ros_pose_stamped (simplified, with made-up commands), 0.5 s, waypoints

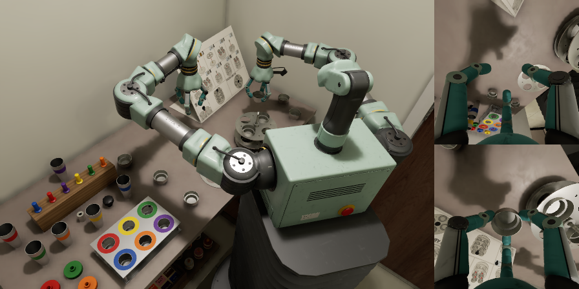R 602 -45 134, 0 -1 -100, -75 66 -1, 48, tips 0 -32 146, 28 16 146, -28 16 146. L 508 270 196, 0 -1 -100, 19 -98 1, 62, tips 0 39 147, 34 -20 147, -34 -19 147. Base. Camera -440 409 969, 67 -18 -72, -22 -98 4
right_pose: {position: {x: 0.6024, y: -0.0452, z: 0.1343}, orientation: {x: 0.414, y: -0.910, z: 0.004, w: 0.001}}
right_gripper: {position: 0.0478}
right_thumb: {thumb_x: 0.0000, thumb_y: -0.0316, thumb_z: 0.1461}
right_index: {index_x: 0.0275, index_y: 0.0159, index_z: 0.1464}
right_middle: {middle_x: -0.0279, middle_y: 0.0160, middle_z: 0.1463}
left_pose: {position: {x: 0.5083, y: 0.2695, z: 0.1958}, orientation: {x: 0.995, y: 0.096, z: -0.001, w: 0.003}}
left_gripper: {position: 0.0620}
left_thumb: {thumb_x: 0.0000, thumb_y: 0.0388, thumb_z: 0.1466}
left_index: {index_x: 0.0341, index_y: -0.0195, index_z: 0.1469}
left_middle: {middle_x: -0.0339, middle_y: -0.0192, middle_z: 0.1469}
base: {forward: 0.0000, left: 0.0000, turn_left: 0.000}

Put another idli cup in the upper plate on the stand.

right_pose: {position: {x: 0.5217, y: 0.0425, z: 0.1467}, orientation: {x: 0.398, y: -0.917, z: 0.002, w: 0.004}}
right_gripper: {position: 0.0334}
right_thumb: {thumb_x: 0.0000, thumb_y: -0.0251, thumb_z: 0.1445}
right_index: {index_x: 0.0181, index_y: 0.0110, index_z: 0.1435}
right_middle: {middle_x: -0.0178, middle_y: 0.0107, middle_z: 0.1429}
left_pose: {position: {x: 0.5359, y: 0.3316, z: 0.2137}, orientation: {x: 0.995, y: 0.096, z: 0.000, w: 0.001}}
left_thumb: {thumb_x: 0.0000, thumb_y: 0.0389, thumb_z: 0.1466}
left_index: {index_x: 0.0344, index_y: -0.0196, index_z: 0.1469}
left_middle: {middle_x: -0.0342, middle_y: -0.0195, middle_z: 0.1468}
